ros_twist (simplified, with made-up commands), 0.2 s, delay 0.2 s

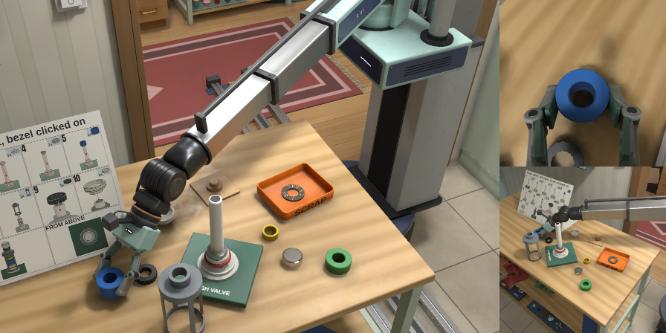R 962 504 35, 65 36 -67, 49 -87 1, 53. Camera 1029 1316 1021, -31 -68 -66, -91 41 1

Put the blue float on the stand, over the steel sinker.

twist: {linear: {x: -0.028, y: 0.007, z: 0.222}, angular: {x: 0.02, y: -0.01, z: 0.09}}
gripper: {position: 0.045}
